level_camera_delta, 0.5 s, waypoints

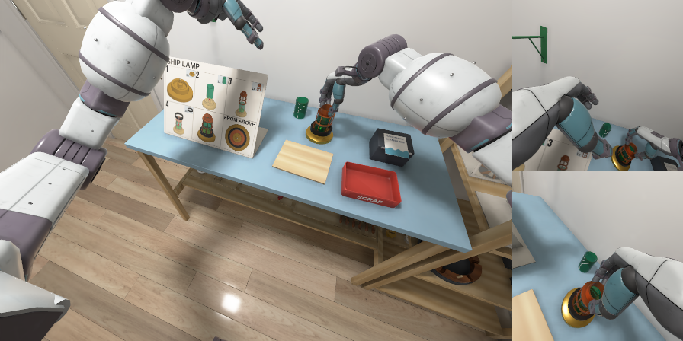R 276 429 655, -6 100 -1, -12 0 99, 38, tips 20 27 153, 34 85 155, 8 86 155. L 2 194 659, 77 64 2, 3 0 -100, 95, tips 21 0 153, 29 -115 155, 6 -115 155. Base. Camera 570, 0 78 62, 100 0 0

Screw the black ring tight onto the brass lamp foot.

R501493500499496504506t500497500i500504500m500504500 L500500500500500500499t500499500i500501500m500501500 B500500500
